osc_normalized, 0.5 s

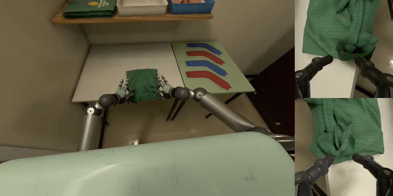R 544 -140 838, 61 40 -68, 76 -8 64, 32, tips 0 -27 145, 23 102 130, 0 23 145, -23 102 130. L 542 81 836, 61 -39 -69, -77 -9 -63, 38, tips 0 29 145, 23 -103 129, 0 -27 146, -23 -102 129. Base. Head -6 59. Camera 121 -8 1456, 51 -6 -86, -11 -99 0

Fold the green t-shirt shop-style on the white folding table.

[0.130, 0.042, -0.025, -0.036, 0.264, -0.197, 0.43, 0.000, 0.007, -0.006, 0.000, 0.003, -0.008, 0.000, -0.009, -0.002, 0.000, 0.000, 0.000, 0.150, -0.017, -0.028, 0.034, 0.259, 0.194, 0.43, 0.000, 0.003, -0.001, 0.000, 0.002, -0.005, 0.000, -0.010, 0.005, 0.000, -0.006, 0.000, 0.000, 0.000, 0.000, 0.000, 0.000]
